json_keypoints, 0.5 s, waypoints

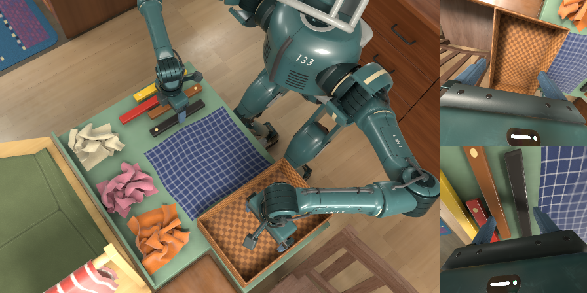R 406 -155 36, 0 1 -100, 0 100 1, 80. L 460 328 205, 0 0 -100, 0 -100 0, 110. Base. Camera 734 437 1212, -28 -31 -91, -79 61 4
{"right": {"points": [405.4, -156.2, 155.6, 405.6, -205.1, 35.2, 405.6, -105.3, 36.0]}, "left": {"points": [460.2, 328.3, 324.9, 460.2, 263.2, 204.9, 460.1, 393.2, 204.8]}, "base": [0.0, 0.0, 0.000]}

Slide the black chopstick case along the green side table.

{"right": {"points": [392.3, -162.5, 157.6, 392.3, -208.8, 37.6, 392.3, -116.2, 37.6]}, "left": {"points": [460.2, 328.2, 324.7, 460.1, 263.2, 204.8, 460.0, 393.2, 204.7]}, "base": [0.3, 0.3, 0.000]}
